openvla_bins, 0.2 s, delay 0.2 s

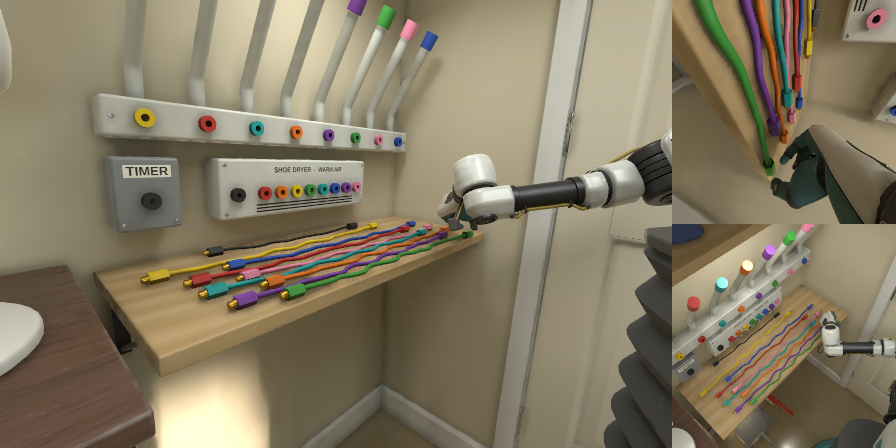R 338 5 835, 66 50 55, -60 -8 80, 11, tips 15 28 124, 15 66 125, 6 44 74, -10 40 66, -22 39 60. Base. Camera 979, 3 -98 -20

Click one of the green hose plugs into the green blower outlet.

128 131 128 128 127 128 31 128 128 128 128 128 128 128 128 128 128 128 128 128 128 128 128 128 128
